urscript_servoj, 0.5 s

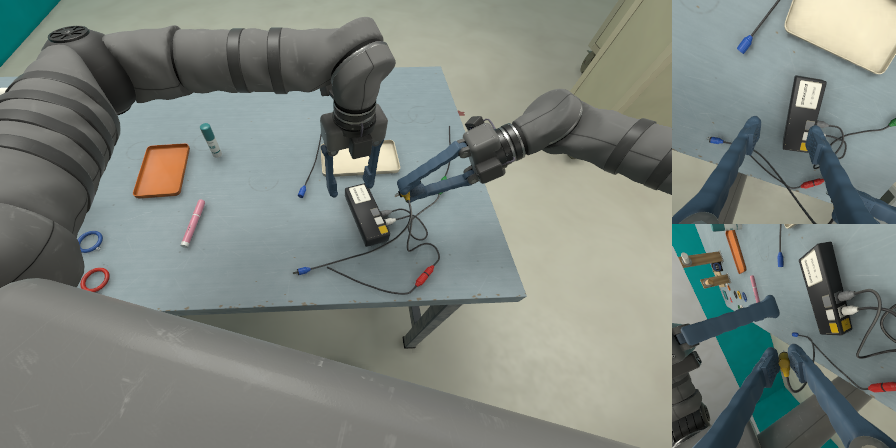R joints 80 40 -97 90 -55 70 -12, 468 -21 154, -36 79 -50, 11 -49 -86, 12. L joints 83 32 -87 108 -132 110 73, 476 90 130, 1 0 -100, 53 -85 1, 59. Camera 87 18 612, 51 13 -85, 25 -97 0
servoj([1.3900, 0.6972, -1.6890, 1.5792, -0.9523, 1.2283, -0.2120]) # right
rq_move(231) # right
servoj([1.4481, 0.5535, -1.5237, 1.8914, -2.3062, 1.9241, 1.2689]) # left
rq_move(134) # left

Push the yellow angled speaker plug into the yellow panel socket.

servoj([1.3736, 0.7094, -1.6880, 1.5472, -0.9110, 1.2908, -0.1965]) # right
rq_move(255) # right
servoj([1.3517, 0.4400, -1.5544, 1.7101, -2.3639, 1.8387, 1.2507]) # left
rq_move(94) # left
